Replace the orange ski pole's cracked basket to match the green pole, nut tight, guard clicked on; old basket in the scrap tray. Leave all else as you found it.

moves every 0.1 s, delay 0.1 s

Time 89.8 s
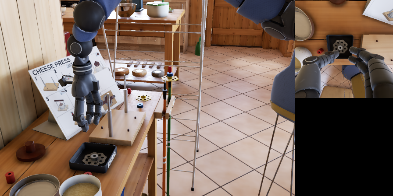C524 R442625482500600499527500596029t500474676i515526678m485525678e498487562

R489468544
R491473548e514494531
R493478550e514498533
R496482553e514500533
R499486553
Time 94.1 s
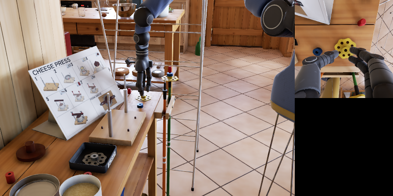C524 R487651607501600500528500596030t500473676i515526678m485525678e561495648

R501512501
R501510499
R501507499
hold
hold
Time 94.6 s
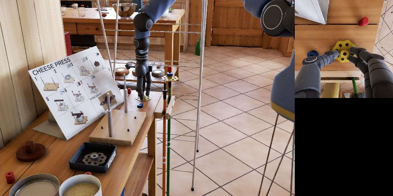C524 R486657608501600500528500596030t500473676i515526678m485525678e559499649

hold
Rt500503500i500496500m500496500
Rt500504500m500495500
Ri500496500
R502499500t500504500i500496500m500495500
Rt500504500i500501500m500495500
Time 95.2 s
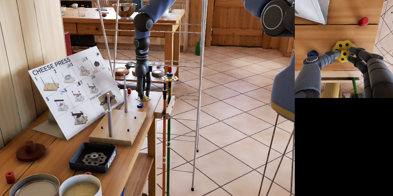C524 R486657608500600500528500596024t500476676i515523678m485521678e559499649

Rt500504500i500501500m500495500
Rt500504500m500495500
Rt500501500i500499500m500499500
Rt500503498i500496499m500497498
Rt500507497i500493498m500494497
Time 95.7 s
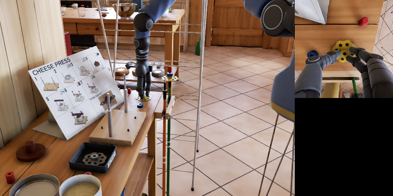C524 R487657608500600500528500596018t500480677i515523678m485517679e559499649

R501498500t500508497i500493498m500493497
R501492500500499500500t500504499i500497500m500495499
R501483499500497500500i500499500
R502474498500495500500
R504467496500494500500t500505499i500498499m500494498
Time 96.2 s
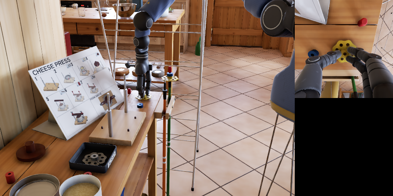C524 R486654608501600500526500597014t500481676i515519677m485517678e560497648

R507459491500494500500
R511453484500494500500
R517452476500494500500
R522455470500494500500t500506498i500497500m500493498
R525460466500494499500t500507497i500496499m500492497
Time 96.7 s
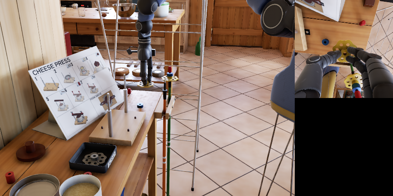C524 R491634602500600500515500599014t500481676i515519677m485517678e569482644

R527464464500494499500t500508497
R528467462499493499500i500495498m500492497
R529471461499493499500
R527477463499494499500
R523485468499495499500
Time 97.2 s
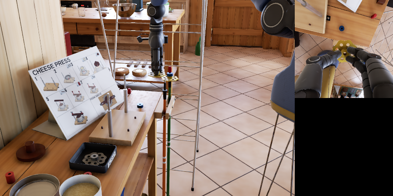C524 R504616583500600501504499600013t500482676i515518677m485516678e578470639

R516497478499497499500
R510507486499498499500
R505511493
R502509498
R502504499
